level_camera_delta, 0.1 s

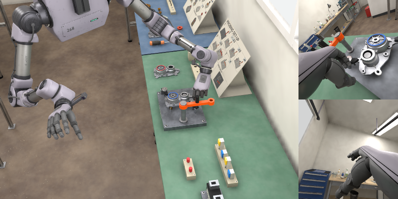R -326 869 824, 41 44 -80, -21 -80 -55, 96, tips 15 -12 123, 26 105 124, 5 106 125, -16 106 122, -40 102 103. L 177 1247 1415, -1 100 0, 44 0 90, 35, tips 15 -20 124, 22 -68 124, 5 -71 125, -11 -40 66, -27 -38 60. Base. Camera 1333, -5 66 75, 100 7 0

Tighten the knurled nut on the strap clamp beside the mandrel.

R500499499500500500500t500500500 L504501483500499500504t499501500i501493502m500498501r500500500l500500500 B500500500
